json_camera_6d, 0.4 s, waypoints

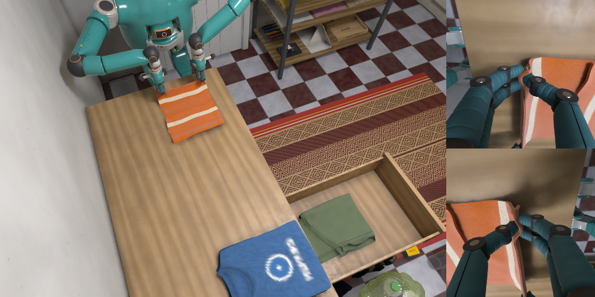R -301 -280 1617, 3 52 85, -35 -79 50, 0, tips 0 -10 145, 12 4 147, -12 5 147. L -111 -351 1654, 3 51 86, 37 79 -48, 0, tips 0 10 145, 12 -4 147, -12 -3 146. Base. Camera 2103, -2 -50 -86
{"right": {"position": [-0.301, -0.280, 1.617], "rotation": [-0.935, 0.316, -0.161, -0.354, -0.792, 0.498], "gripper": 0.000, "thumb": [0.000, -0.010, 0.145], "index": [0.012, 0.004, 0.147], "middle": [-0.012, 0.005, 0.147]}, "left": {"position": [-0.111, -0.351, 1.654], "rotation": [0.929, -0.329, 0.169, 0.369, 0.793, -0.484], "gripper": 0.000, "thumb": [0.000, 0.010, 0.145], "index": [0.012, -0.004, 0.147], "middle": [-0.012, -0.003, 0.146]}, "base": [0.000, 0.000, 0.000]}

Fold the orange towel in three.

{"right": {"position": [-0.298, -0.281, 1.598], "rotation": [-0.935, 0.316, -0.161, -0.354, -0.799, 0.486], "gripper": 0.000, "thumb": [0.000, 0.017, 0.130], "index": [0.012, -0.017, 0.135], "middle": [-0.012, -0.016, 0.135]}, "left": {"position": [-0.107, -0.351, 1.636], "rotation": [0.929, -0.328, 0.170, 0.369, 0.802, -0.470], "gripper": 0.000, "thumb": [0.000, -0.015, 0.130], "index": [0.012, 0.016, 0.136], "middle": [-0.012, 0.016, 0.135]}, "base": [0.000, 0.000, 0.000]}
